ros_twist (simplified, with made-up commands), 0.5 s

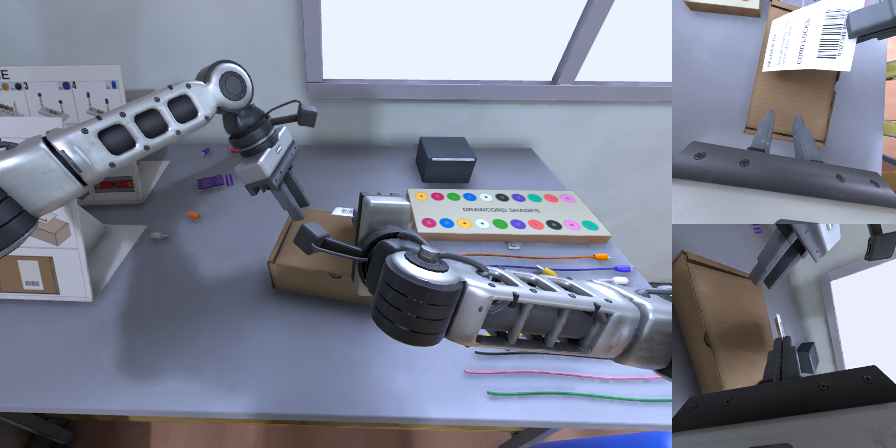R 456 -18 165, 90 18 -40, 42 -6 91, 0. L 522 83 127, -7 -42 -91, -99 16 0, 26. Base. Head 2 43. Camera 123 4 464, 73 3 -68, 4 -100 0

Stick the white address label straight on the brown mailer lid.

right_twist: {linear: {x: -0.004, y: 0.000, z: -0.066}, angular: {x: 0.00, y: 0.00, z: 0.00}}
right_gripper: {position: 0.000}
left_twist: {linear: {x: -0.001, y: -0.008, z: -0.001}, angular: {x: 0.00, y: 0.00, z: 0.00}}
left_gripper: {position: 0.026}
cmd_vel: {linear: {x: 0.000, y: 0.000}, angular: {z: 0.000}}
head: {pan: 0.00, tilt: 0.00}
